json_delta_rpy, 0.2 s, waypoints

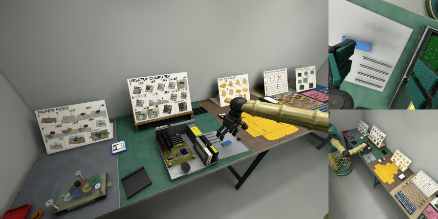R 603 -500 143, 0 1 -100, -20 98 1, 92. Base. Head -10 35. Camera 137 -16 726, 81 -14 -57, -17 -98 0

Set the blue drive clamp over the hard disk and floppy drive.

{"arm": {"position": {"x": 17.7, "y": -35.9, "z": -26.5}, "rotation": {"roll": -0.1, "pitch": -0.3, "yaw": -1.3}}, "head": {"pan": 0.1, "tilt": 0.0}}
